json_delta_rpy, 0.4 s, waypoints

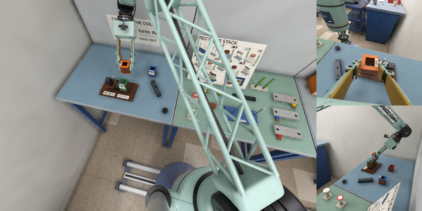R 584 586 188, -66 -10 -74, -14 99 0, 53. Camera 43 227 816, 46 13 -88, 26 -96 0

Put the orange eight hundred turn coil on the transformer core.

{"arm": {"position": {"x": -23.7, "y": 18.7, "z": 28.0}, "rotation": {"roll": 0.1, "pitch": 0.3, "yaw": 26.7}, "grip": 0.24}}
